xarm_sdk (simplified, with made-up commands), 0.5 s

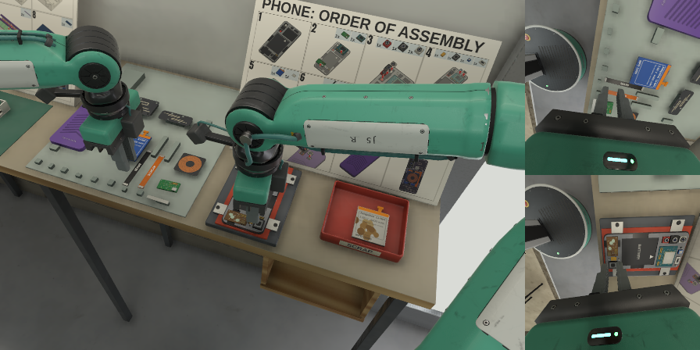R 472 -181 56, 0 0 -100, 99 -15 0, 15. L 572 54 56, 0 0 -100, 98 -22 0, 17. Camera 97 -178 594, 64 -2 -77, 2 -100 5
right.set_servo_cartesian([472.4, -181.1, 55.7, -179.8, -0.2, 81.2])
right.set_gripper_position(119)
left.set_servo_cartesian([572.2, 54.0, 55.9, -179.9, 0.1, 77.3])
left.set_gripper_position(130)

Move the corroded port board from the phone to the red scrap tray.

right.set_servo_cartesian([471.6, -156.4, 44.3, -180.1, -0.2, 72.7])
left.set_servo_cartesian([572.2, 54.0, 55.6, -179.9, 0.2, 77.4])
